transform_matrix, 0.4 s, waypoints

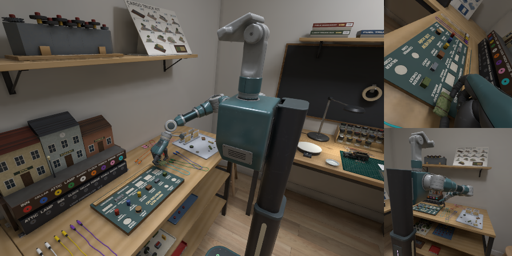R 500 -32 53, 0 0 -100, 7 100 0, 24, tips 17 20 106, 17 73 107, 7 45 64, -10 42 57, -22 42 52. Base. Camera -118 651 680, 48 -78 -40, -85 -53 2
matrix: -0.997 0.072 0.000 0.500 0.072 0.997 -0.003 -0.032 0.000 -0.003 -1.000 0.053; gripper: 0.024; thumb: 0.017 0.020 0.106; index: 0.017 0.073 0.107; middle: 0.007 0.045 0.064; ring: -0.010 0.042 0.057; little: -0.022 0.042 0.052
base: 0.000 0.000 0.000

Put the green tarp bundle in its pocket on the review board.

matrix: -1.000 0.006 0.001 0.518 0.006 1.000 0.000 0.008 -0.001 0.000 -1.000 0.038; gripper: 0.009; thumb: 0.016 0.023 0.106; index: 0.018 0.069 0.106; ring: -0.011 0.042 0.056; little: -0.021 0.041 0.052
